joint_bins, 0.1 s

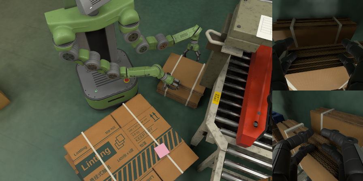R joints -71 44 -12 61 152 57 16, 352 469 250, 38 60 -70, -55 -46 -70, 13, tips 18 -15 147, 18 14 147, -18 15 147, -18 -15 147. L joints 91 26 36 33 152 129 -97, 148 712 245, 31 -13 -94, 77 62 16, 97, tips 18 57 147, 18 -57 147, -18 -55 147, -18 56 146. Torso joints 106. Camera 1046 -132 1671, -48 18 -86, 38 93 -2

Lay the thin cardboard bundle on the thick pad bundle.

128 128 128 127 128 127 129 27 128 128 128 128 128 128 128 128 128 128 128 128 128 128 128 127 129 126 129 196 128 128 128 128 128 128 128 127 128 128 128 128 121
